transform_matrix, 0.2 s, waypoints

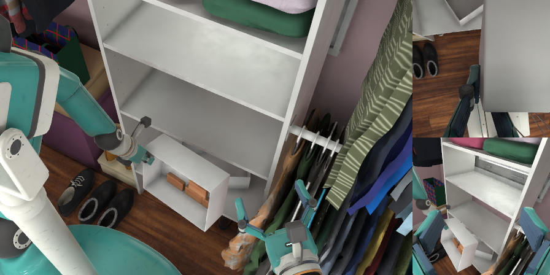R 307 -262 1273, 74 67 -7, 67 -73 15, 96. L 482 153 796, 38 -18 -91, -18 -98 12, 2. Camera -43 -317 1937, 50 25 -83, 47 -88 1
right matrix: -0.051 0.670 0.741 0.307 0.162 -0.726 0.668 -0.262 0.986 0.154 -0.071 1.273; gripper: 0.096
left matrix: 0.906 -0.180 0.384 0.482 -0.118 -0.977 -0.178 0.153 0.407 0.116 -0.906 0.796; gripper: 0.002

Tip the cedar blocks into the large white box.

right matrix: -0.052 0.670 0.740 0.307 0.162 -0.726 0.668 -0.262 0.985 0.154 -0.071 1.273
left matrix: 0.913 0.064 0.404 0.469 0.099 -0.993 -0.067 0.179 0.396 0.100 -0.913 0.768; gripper: 0.000
